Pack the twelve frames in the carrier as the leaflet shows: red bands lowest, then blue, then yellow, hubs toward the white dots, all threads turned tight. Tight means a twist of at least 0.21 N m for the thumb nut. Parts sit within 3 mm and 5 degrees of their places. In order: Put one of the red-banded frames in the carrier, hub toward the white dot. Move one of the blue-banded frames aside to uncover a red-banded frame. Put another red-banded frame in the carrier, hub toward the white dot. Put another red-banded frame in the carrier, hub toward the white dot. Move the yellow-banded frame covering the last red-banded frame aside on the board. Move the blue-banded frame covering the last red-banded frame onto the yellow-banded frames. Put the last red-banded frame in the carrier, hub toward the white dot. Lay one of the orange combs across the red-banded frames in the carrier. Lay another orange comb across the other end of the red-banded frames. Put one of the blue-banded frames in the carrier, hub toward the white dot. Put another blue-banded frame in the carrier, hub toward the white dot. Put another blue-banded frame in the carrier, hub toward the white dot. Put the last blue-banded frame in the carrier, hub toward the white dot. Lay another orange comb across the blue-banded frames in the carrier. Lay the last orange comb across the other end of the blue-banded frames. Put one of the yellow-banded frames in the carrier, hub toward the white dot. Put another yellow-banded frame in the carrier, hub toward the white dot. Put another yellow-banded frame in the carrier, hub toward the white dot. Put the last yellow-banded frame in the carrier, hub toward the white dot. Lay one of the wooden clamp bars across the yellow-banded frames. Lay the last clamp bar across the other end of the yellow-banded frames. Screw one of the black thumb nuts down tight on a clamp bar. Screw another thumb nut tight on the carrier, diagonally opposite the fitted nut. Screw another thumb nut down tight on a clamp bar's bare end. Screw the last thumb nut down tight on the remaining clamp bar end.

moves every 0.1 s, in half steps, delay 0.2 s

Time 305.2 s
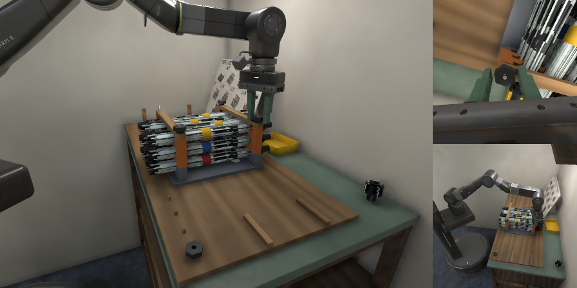C522 R528549407500600500426500567039e438470394

R498498499500476500500
R498498499500450500500
R498496501500420500500
R496496501500396500500
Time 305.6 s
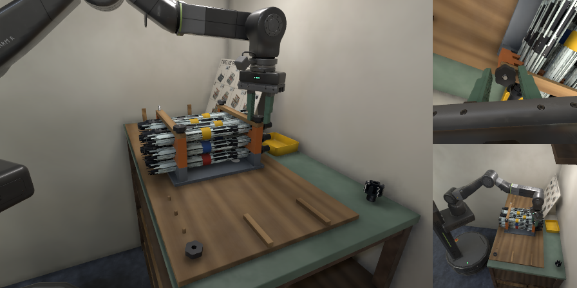C522 R528549407500600500415500552039e438471394

R496498499502388499500
R498498499502386499500
R499498498500384500500
R498498499499384498500
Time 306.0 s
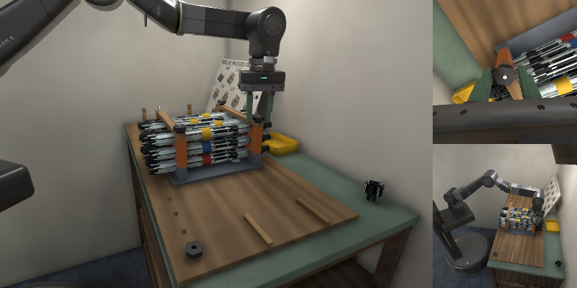C522 R528549407500600501404500474039e438470394

R496498499499386498500
R496496499500386500500
R498498501500384500500
R499498498500384500500
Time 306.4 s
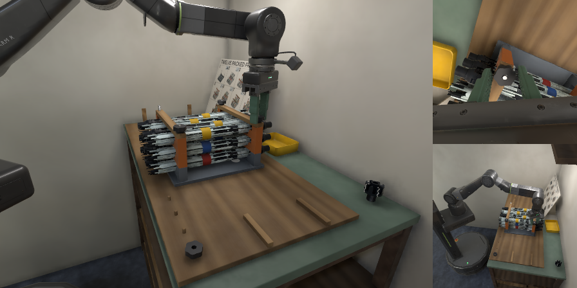C522 R528548407500600500458500409039e438470394

R498498499500386500500
R498498499500386500500
R496498499500384500500
R496498499500384500500
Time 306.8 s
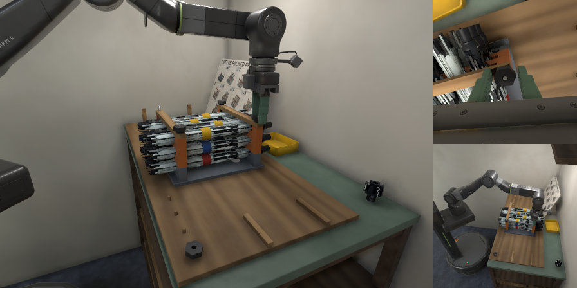C522 R528549407500600500543500410039e438471394

R498498499500384500500
R498498501499386498500
R498498499499386498500
R496496499500384500500
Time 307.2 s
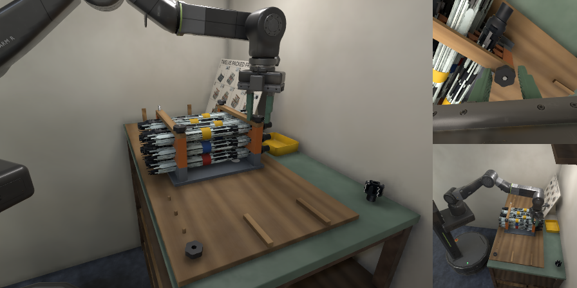C522 R528549407500600500597500475039e438470394

R498496499500384500500
R498498499502386499500
R498498499502386499500
R498498499499388498500
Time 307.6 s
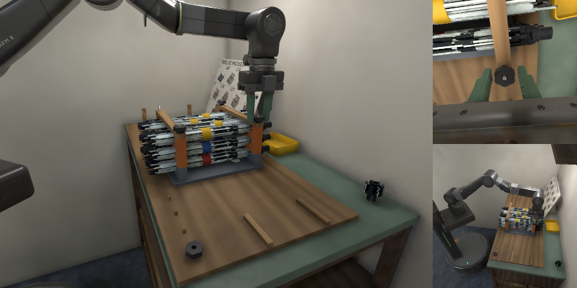C522 R528549407500600500581500558039e438470394

R498498499499408498500
R498496499500434500461
R498496499500466500500
hold
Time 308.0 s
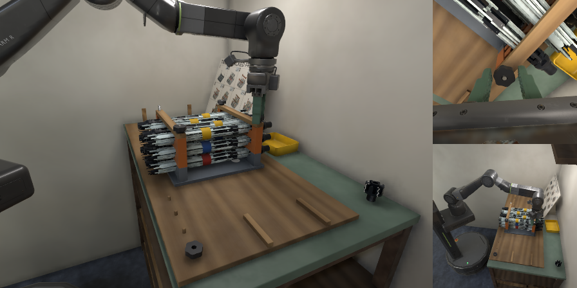C522 R528548407500600500526500597039e438470394

hold
R498498499500500500500
hold
R498498501500504500500
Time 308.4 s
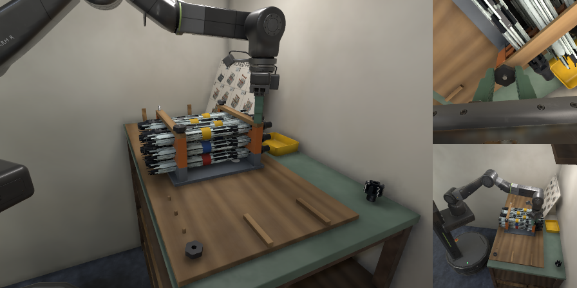C522 R528548407500600500522500598029e438470394

R498498501500522500500
R498498501500546500500
R498498501500576500500
R498498501500598500500
R498498501500608500500
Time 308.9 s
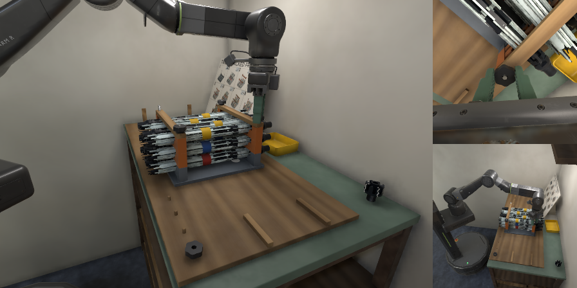C522 R528549407500600500545500589029e438470394

R498498501500610500500
R498498501500610500500
R498498501500610500500
R498498501500610500500
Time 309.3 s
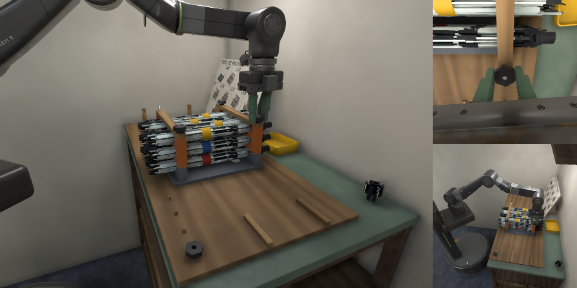C522 R528549407500600500595500530029e438470394

R498498501500610500500
R498498501500610500500
R498498501500610500500
R498498501500610500500
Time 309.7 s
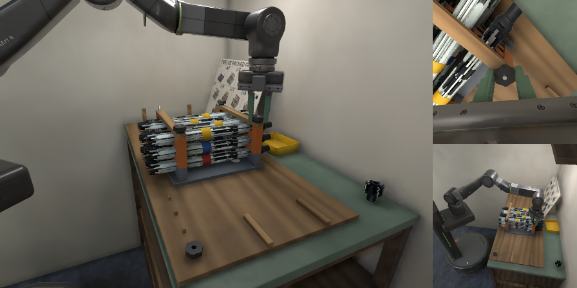C522 R528549407500600500587500451029e438470394

R498498501500610500500
R498498501500610500500
R498498501502610499500
R498498501502610499500
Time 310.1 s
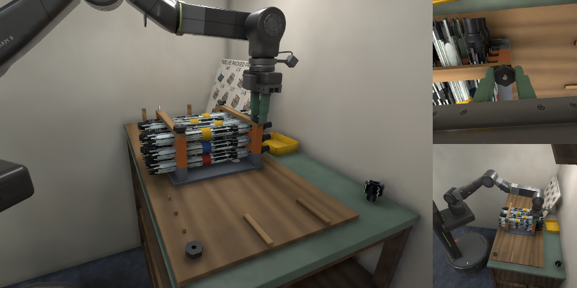C522 R528549407500600500523500403029e438471394

R498498501500608500500
R498498501500608500500
R498498501500608500500
R498498501500608500500
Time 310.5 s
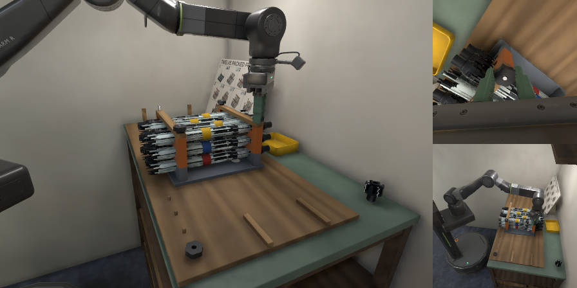C522 R528549407500600500444500417029e438471394

R498498501500606500500
R498498501500590500500
R498498501500570500500
R499498502500552500500
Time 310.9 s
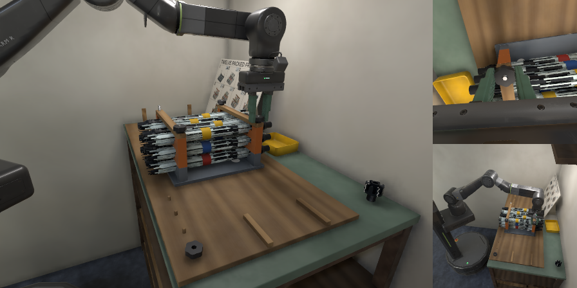C522 R528549407500600500402500481029e438470394

R499498502500538500500
R499498502500528500500
R499498502500520500500
R498498501500512500500
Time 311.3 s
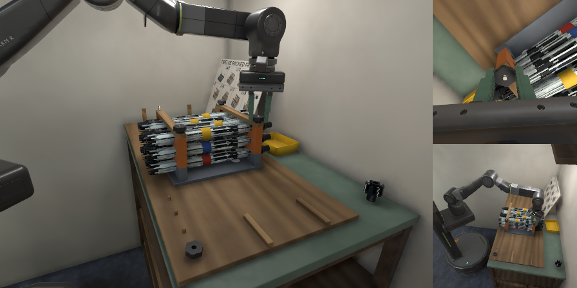C522 R528549407500600500401500516029e438470394

hold
hold
R498498501502502499513
hold
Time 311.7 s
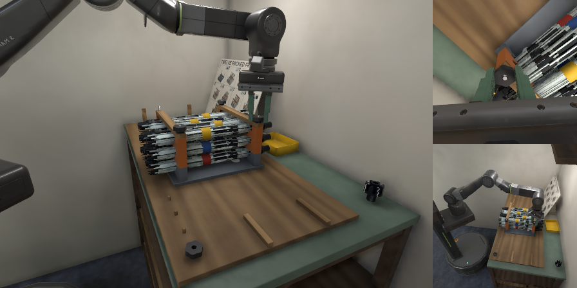C522 R528549407500600500403500522029e438470394

R498498501500502500500
R498498501
hold
hold
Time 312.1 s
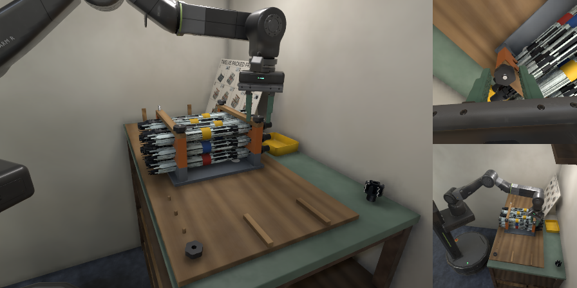C522 R528549407500600500403500523042e438471394

R497482497
R498466499
R498458499
R495462495500496500500
R489476480500484500500
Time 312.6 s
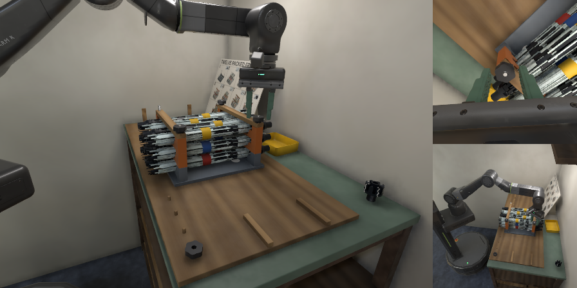C522 R528544407500600500403500523042e437469394

R479492460500470500500
R468496432500448500500
R455496408500430500500
R449496393502418499500
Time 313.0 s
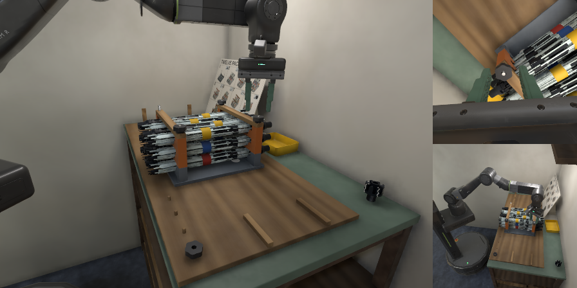C522 R525541401499600500400499506042e434461389

R446498388500412500500
R445500384500408500500
R443502385500408500500
R445514384500408500500
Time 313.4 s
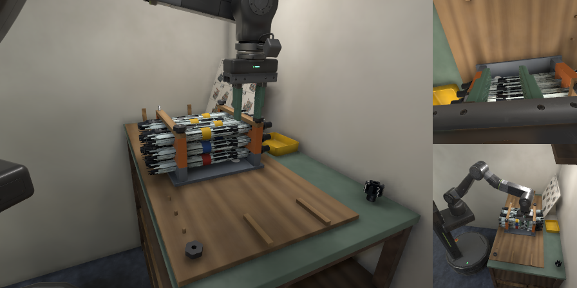C522 R514541378500600500416500446042e426448376

R445532386498408501500
R445558386498408501500
R446576388499410498500
R447588394500416500500
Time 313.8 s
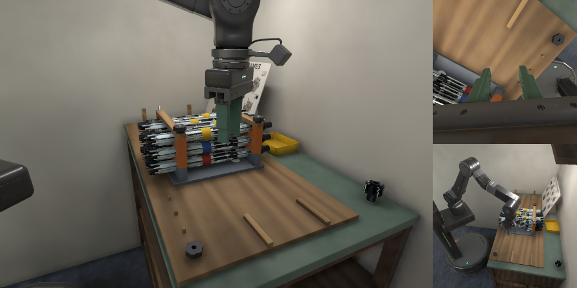C522 R503546353500600500470500405042e422443364

R452590405498424501500
R465586431498442499500
R478574456499462498500
R488552478498480501500
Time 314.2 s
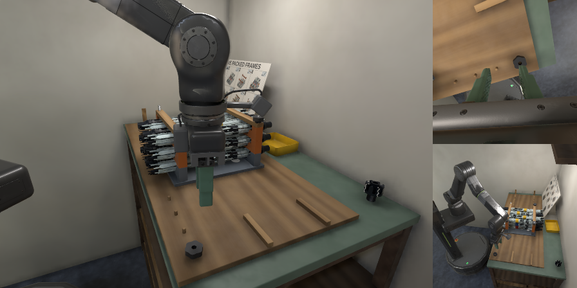C522 R492565330500600501529501404042e426448354

R494530493
R498512501
hold
hold
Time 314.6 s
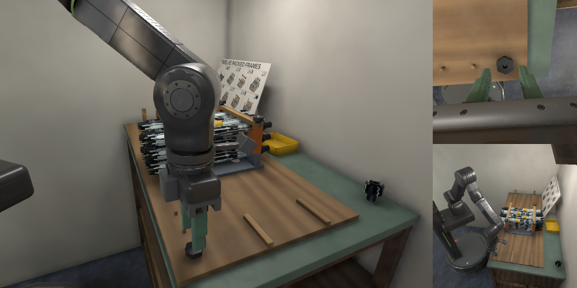C522 R490576326500600500541500409042e429451352

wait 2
R501498502
hold
R499500502
hold
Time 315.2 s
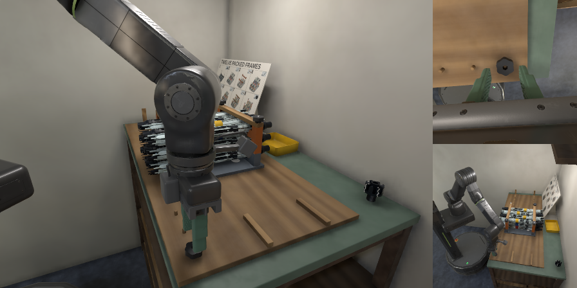C522 R491576326500600500541500409042e429452352

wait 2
R498512501
R498524499
R498532499
R498532501
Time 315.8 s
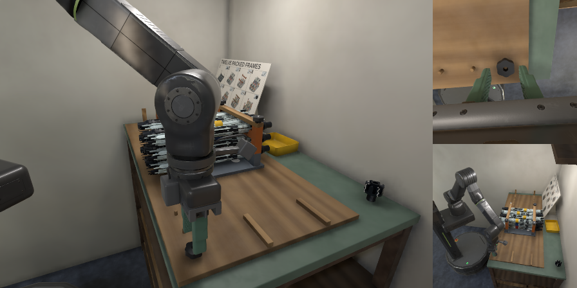C522 R490579326500600500541500409042e431453352

R499524502
R498512501
R500502500
hold
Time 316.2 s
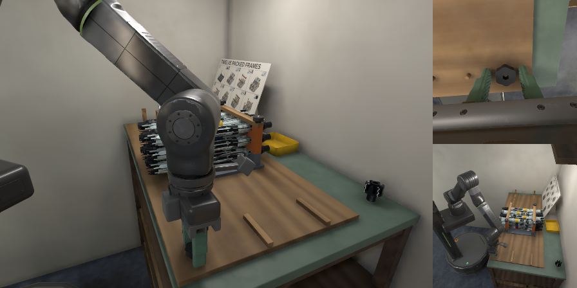C522 R490584326500600500541500409042e433456351

R498498501502500499460
R498498501502500499460
R498498501500500500460
hold
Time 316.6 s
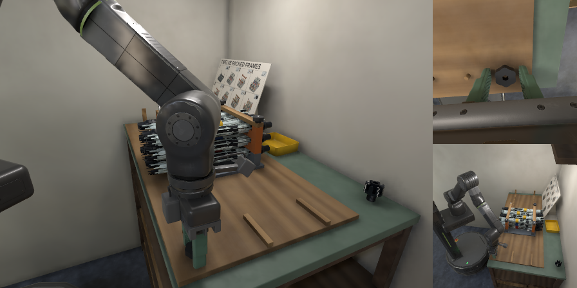C522 R490584326500600501541501409042e433456351

hold
R499498502500500500490
R498498501500500500490
R498498501500500500490
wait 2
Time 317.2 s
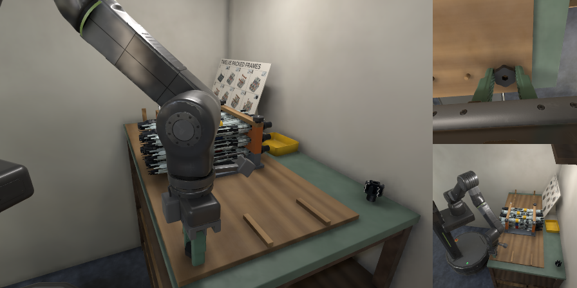C522 R490584326500600500541500409031e433456351

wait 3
R499484502
R499462502
R498430507499496498500
R493406514500488500500
R485392537500472500500
R477388564500452500500
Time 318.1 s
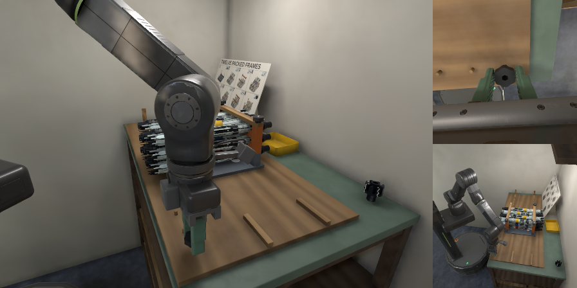C522 R490573327501600500543500410031e426448353

R469390595500430500500
R460400616501414502500
R456428625501408502500
R458456625500406500500
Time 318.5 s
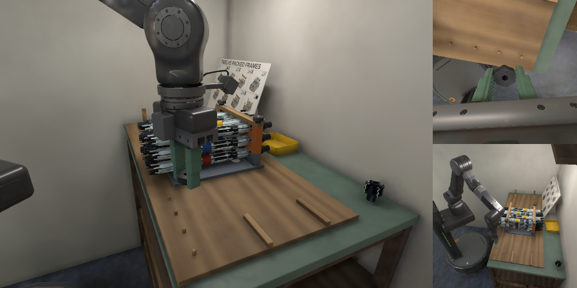C522 R485549343501600500576499435031e410433363

R458480625500404500500
R457494627501404502500
R457500627501406502500
R456500625500406500500
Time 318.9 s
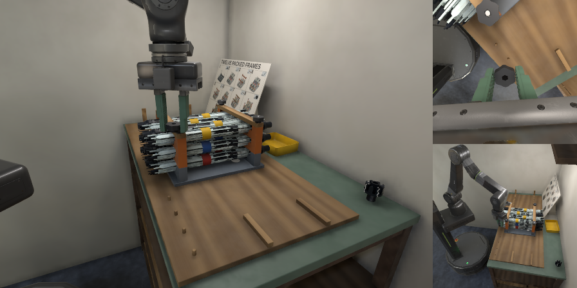C522 R476541371500600499600500502031e400427375

R456500625502406499500
R456500625502406499500
R459500627502406499500
R459500627500406500500
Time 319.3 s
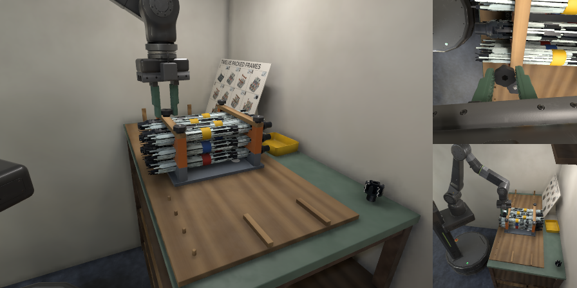C522 R467541398500600499574500567031e393426385

R460500622500408500500
R462500613502414499500
R470498591502430499500
R477498564502450499500
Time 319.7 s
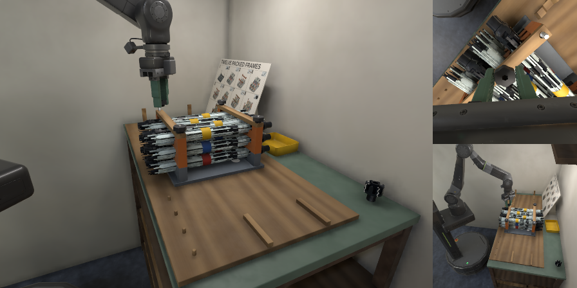C522 R458541425501600499513501599031e389427396

R486500535502474501500
R495500514501490502500
R498506501500498500500
R498510499
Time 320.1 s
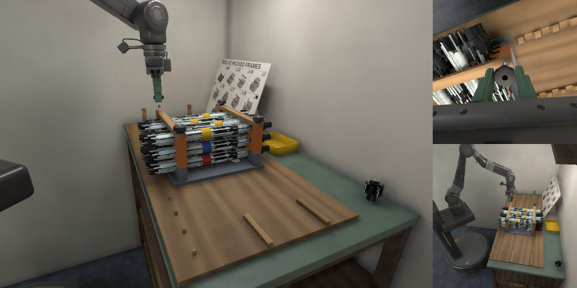C522 R454541437501600500481500598031e388428400

R498508499
hold
hold
hold
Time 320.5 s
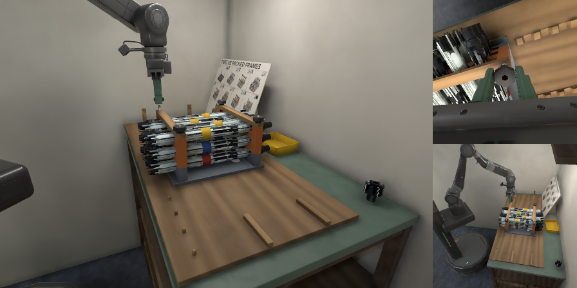C522 R454543438501600500481500598031e389429401

hold
hold
R497496497
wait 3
R498502499
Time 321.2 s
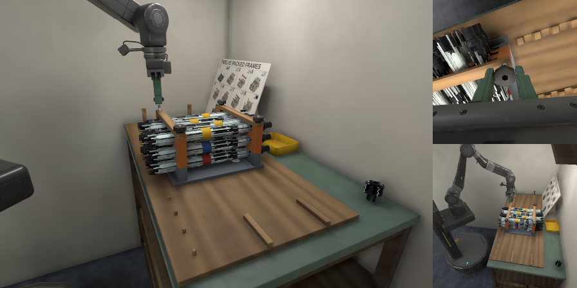C522 R454543437501600500481500598031e389429400

R498508499
R498518499
R498526499
R499520498
R499508498
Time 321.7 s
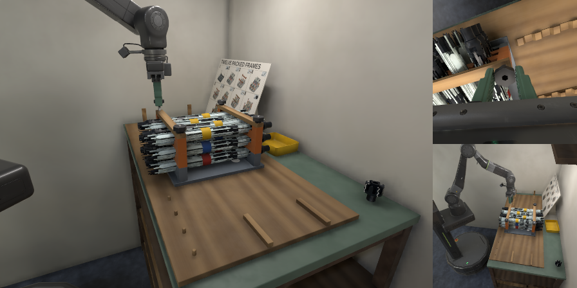C522 R454546437501600500481500598031e390430402

R499502498
hold
hold
R499500498499524498500
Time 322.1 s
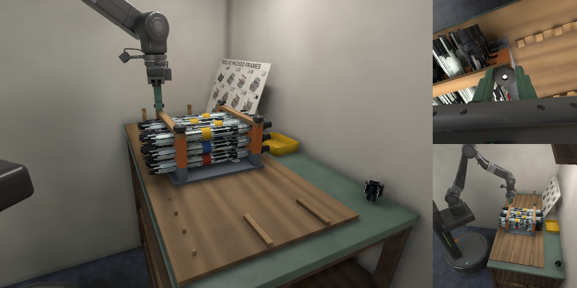C522 R454548437500600500481500598031e391430402

R499500498499552498500
R499502498500582500500
R499502498500604500500
R499502498500614500500
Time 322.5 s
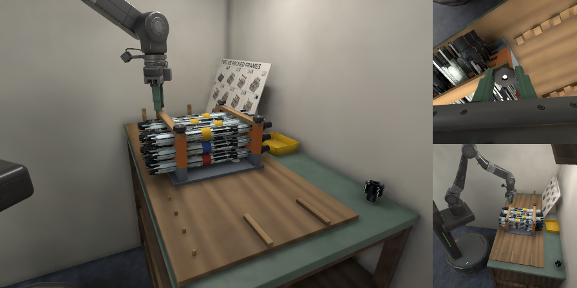C522 R454548437501600500517500599031e391430402

R499502498500616500500
R498502499500616500500
R498502499500616500500
R498502499500616500500
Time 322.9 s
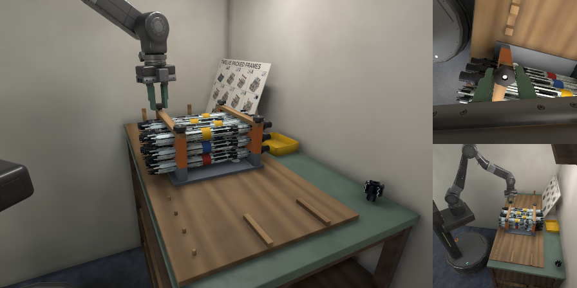C522 R454548437501600500586500552031e391430402

R498502499500616500500
R498502499500616500500
R498502499500618500500
R498502499501618502500
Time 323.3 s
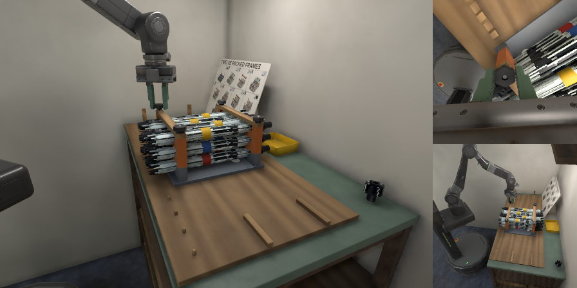C522 R454548437500600499595500468031e391431403

R498502499501616502500
R498502499500616500500
R498502499500616500500
R498502499501616502500
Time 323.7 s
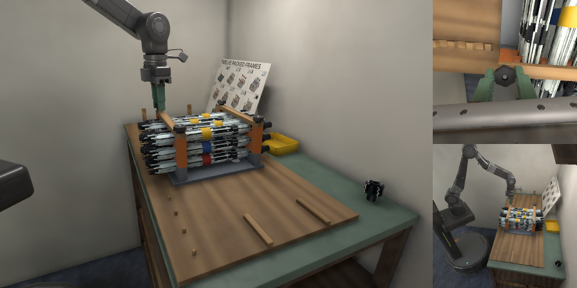C522 R454548437500600500536500407031e391431403

R498502499500616500500
R498502499500616500500
R498502501502618499500
R498502501500618500500
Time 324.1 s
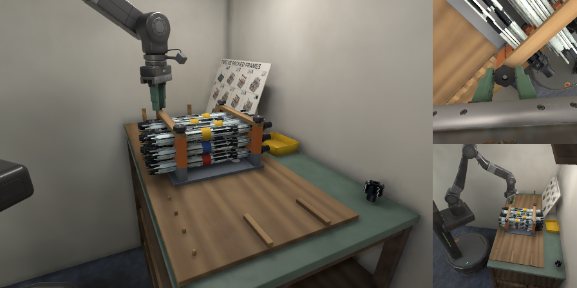C522 R454548437499600500452500412031e391431402

R498502501500616500500
R498502501502616499500
R498502501502612499500
R500502500500592500500
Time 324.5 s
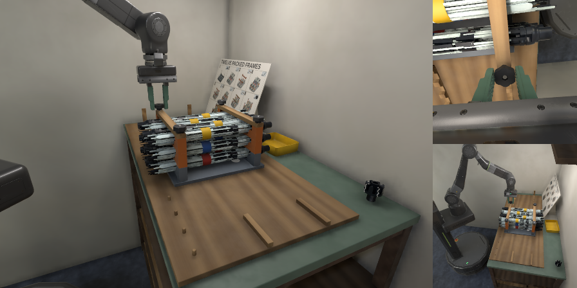C522 R454548437500600501402500481031e391431402

R500502500500566500500
R500502500500536500500
hold
hold
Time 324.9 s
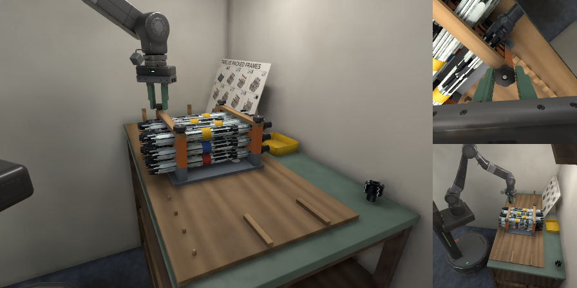C522 R454548437500600501405500531031e391431402

R498502501500502500510
R498502501500502500508
hold
hold
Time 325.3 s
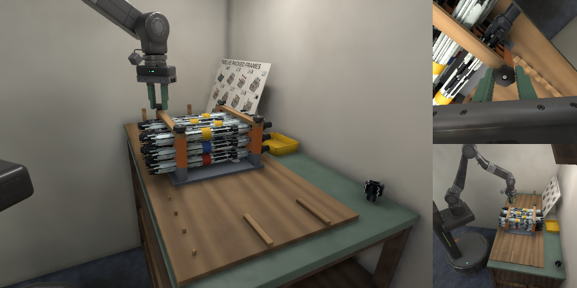C522 R454548437500600501405500533031e391431402

hold
hold
R498496499499496498500
R498496499499476498500
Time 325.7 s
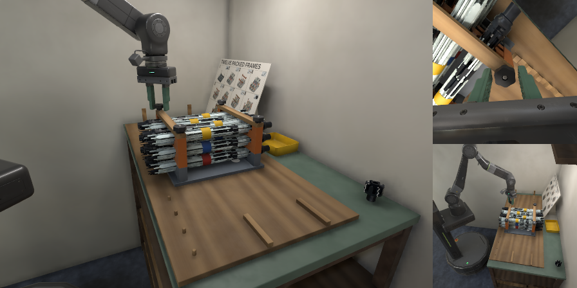C522 R454549437500600501405500533039e391431403

R498496499500450500500
R498498499500420500500
R498498499500396500500
R498496499500386500500
